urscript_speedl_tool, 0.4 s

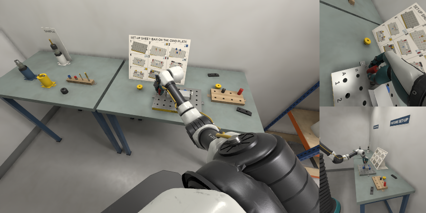R 1 621 632, 0 100 0, -58 0 82, 13, tips 15 33 124, 24 61 125, 6 61 125, -10 42 56, -22 41 51. Base. Head -35 50. Camera 679, 0 77 63, 100 0 0

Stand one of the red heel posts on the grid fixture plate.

speedl(in_tool([0.000, 0.000, 0.023, 0.00, 0.00, 0.00]), a=5)
rq_move(254)
set_thumb([0.000, 0.000, 0.000])
set_index([0.000, 0.000, 0.000])
set_middle([0.000, 0.000, 0.000])
set_ring([0.000, 0.000, 0.000])
set_little([0.000, 0.000, 0.000])
set_base([0.000, 0.000, 0.000])
set_head([0.00, 0.00])
